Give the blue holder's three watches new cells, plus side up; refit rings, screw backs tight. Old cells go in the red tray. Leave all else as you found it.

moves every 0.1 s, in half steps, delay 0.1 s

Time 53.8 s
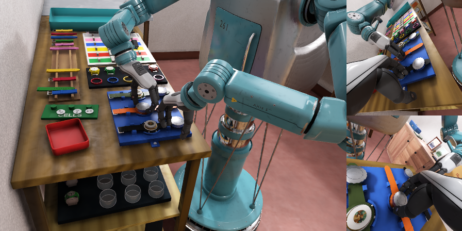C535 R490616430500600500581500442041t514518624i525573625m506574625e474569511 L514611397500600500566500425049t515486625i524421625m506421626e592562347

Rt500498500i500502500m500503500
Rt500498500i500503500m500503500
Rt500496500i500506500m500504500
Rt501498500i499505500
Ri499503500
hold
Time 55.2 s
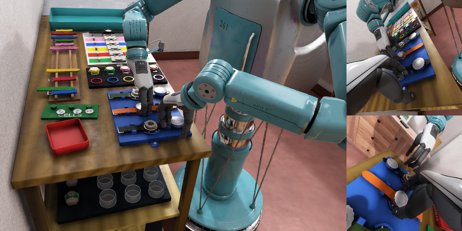C535 R490616430499600500517501401049t515514625i524579626m506579626e476573523 L514611397500600500566500425049t515486625i524421625m506421626e592562347

R498498498498598500500t500506500i500495500m500495500
R498498500498564500500
R498500500500522500500t500506500i500494500m500495500
R500502500502488500500t500502500i500498500m500498500
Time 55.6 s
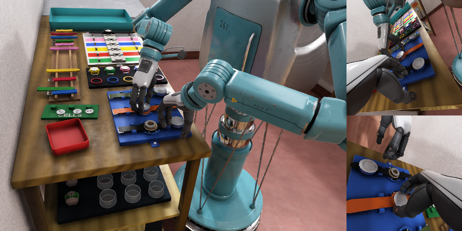C535 R490616430500600499460499408040t515519625i524574626m506575626e485583522 L514611397500600500566500425049t515486625i524421625m506421626e592562347

R500504500502454500500t501508498i500496499m500496498
R500504500502418500500t501515497i499494499m500493498
R498502502500394500500t501517496i499493498m500492497
R498500500500388500500t500518496i499491498m500491498
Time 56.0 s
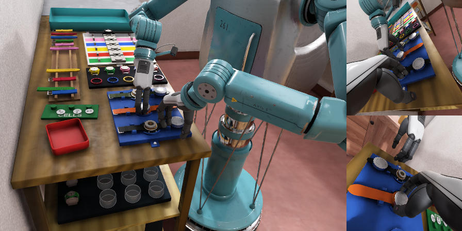C535 R491616430500600501500501400037t516521624i524573625m506574625e480578524 L514611397500600500566500425049t515486625i524421625m506421626e592562347

R498500500500388498500
R498500500500386498500i499492499
R500500498498396498500t500510498i499495499m500494499
R502500498498426498500t500502500i500499500m500499500
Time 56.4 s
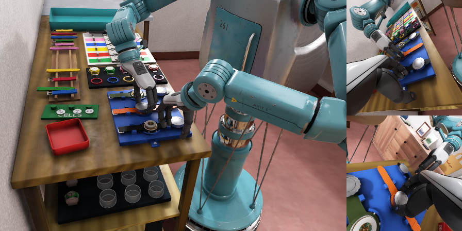C535 R490616430499600500572501430037t516521624i524572625m506573625e473568517 L514611397500600500566500425049t515486625i524421625m506421626e592562347

R502500498500462500500t500499500i500501500m500501500
R500498498500500500500i500502500m500502500
R500498500500536500500t499499500i500503500m500503500
R500500500500576500500t499499500i500503500m500503500
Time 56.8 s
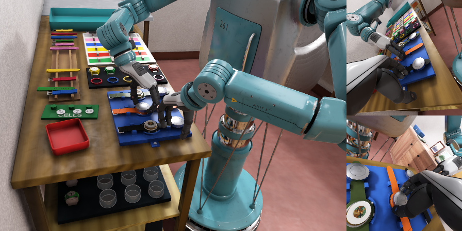C535 R490616429500600500583500444041t517518624i524574625m506574625e473566510 L514611397500600500566500425049t515486625i524421625m506421626e592562347

R500500500502602500500t500498500i500503500m500503500
R502500500500610500500t500498500e528544562
R502500500498612500500t499498500i500502500m500502500
R500500500498614500500
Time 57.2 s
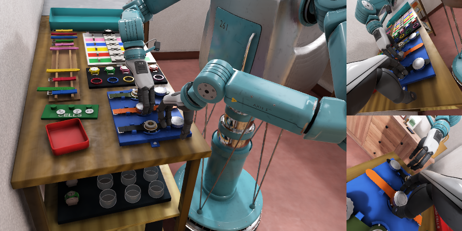C535 R490616430499600501527501404046t516516624i524577625m506578625e475571522 L514611397500600500566500425049t515486625i524421625m506421626e592562347

R498498500498606500500t499505500i500496500m500496500
R500498498498580500500
R498500500500544500500t500505500i500495500m500495500
R498502500502502500500i500499500m500499500
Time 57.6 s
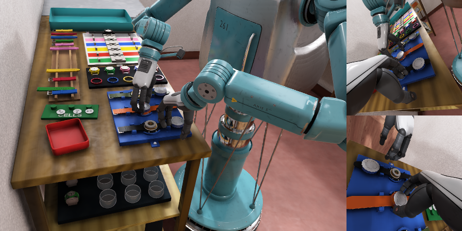C535 R490615429500600499463499407040t515519624i524574625m506575625e484582523 L514611397500600500566500425049t515486625i524421625m506421626e592562347

R500504500502464500500t501509499i499497500m500497499
R502504500502426500500t501516497i499494499m500494498
R500504502500398500500t501518496i499492499m500492498
R498502500500390500500t501518496i499491498m500491498
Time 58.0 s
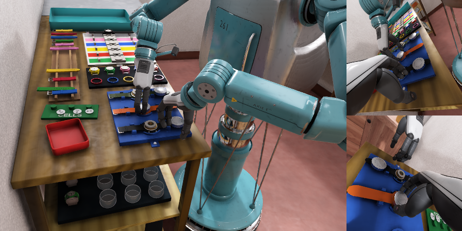C535 R491616430500600501497501400037t515521624i523573625m506574625e481579524 L514611397500600500566500425049t515486625i524421625m506421626e592562347

R498502500500390498500t501516496
R500502500500388498500t500515497i499492499
R500500498500392498500t500511498i500495499m500495499
R500500498500418500500t500503500i500499500m500499500
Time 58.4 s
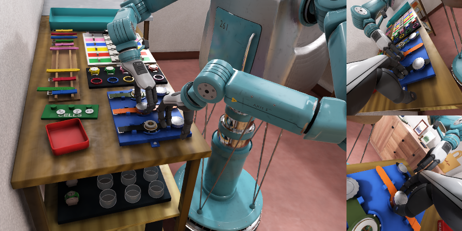C535 R490616430500600500575500434037t516521624i524573625m506573625e473567514 L514611397500600500566500425049t515486625i524421625m506421626e592562347

R502500498500454500500t500499500i500501500m500501500
R502500500500494500500i500502500m500502500
R502500500500528500500t499499500i500502500m500503500
R500502500502570500500t499499500i500503500m500503500
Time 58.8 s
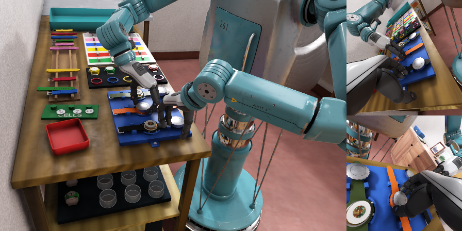C535 R490616429500600499582500442042t516518625i524575625m506575625e473567511 L514611397500600500566500425049t515486625i524421625m506421626e592562347

R500502500502600500500t500497500i500503500m500503500
R502500502500610500500e524538566
R502498502498610500500i500502500e540556548
R500500500498612500500t499499500
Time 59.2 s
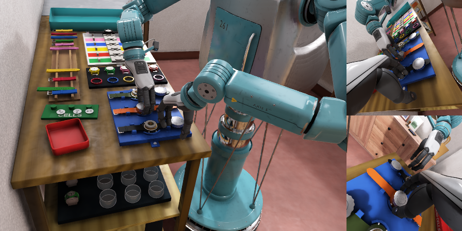C535 R490616430500600501531501405047t516516625i524577625m506578625e475571522 L514611397500600500566500425049t515486625i524421625m506421626e592562347

R498500498498610500500t499504500i500497500m501497500
R498498498498586500500t499506500i500495500m501495500
R498498500500552500500i500495500
R500502500502510500500t500502500i499500500m499500500
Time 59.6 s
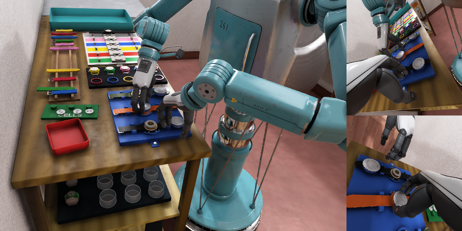C535 R490616430500600499462500408040t514519625i524574625m507574625e485583523 L514611397500600500566500425049t515486625i524421625m506421626e592562347

R500502500502474500500t501508498i499498499m499498499
R500504500502432500500t502515497i499494499m500495498
R500502500500402500500t502518496i500491499m500493498
R500500500500388500500
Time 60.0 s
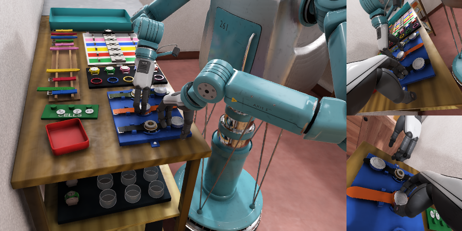C535 R490616430500600501503501400037t515521624i524574625m506574624e479577524 L514611397500600500566500425049t515486625i524421625m506421626e592562347

R498500500500384500500t501518496i499491498m500492498
R498500498500384498500t501517496
R500500498500390498500t500513498i499493499m500494499
R502500498500416498500t500505499i500498500m500498500
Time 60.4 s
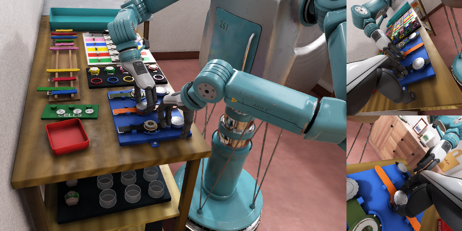C535 R490616430500600500574500433037t515521624i524573625m506573624e473568514 L514611397500600500566500425049t515486625i524421625m506421626e592562347

R502500500500450500500t500499500i500501500m500501500
R502500500500490500500i500502500m500502500
R502500500500526500500t500499500i500502500m500503500
R500500500502566500500t500499500i500503500m500503500
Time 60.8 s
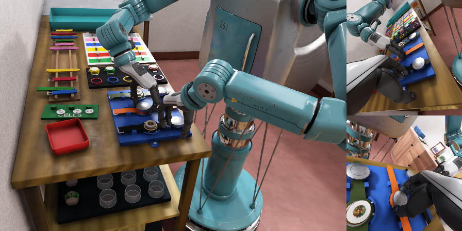C535 R490616429500600500584500446041t516519624i524575625m506575625e473567509 L514611397500600500566500425049t515486625i524421625m506421626e592562347

R500500502502596500500t500497500i500503500m500503500
R500500502500610500500m500501500
R502500500498612500500
R502500498498612500500t500498500i500501500m500501500e539550525
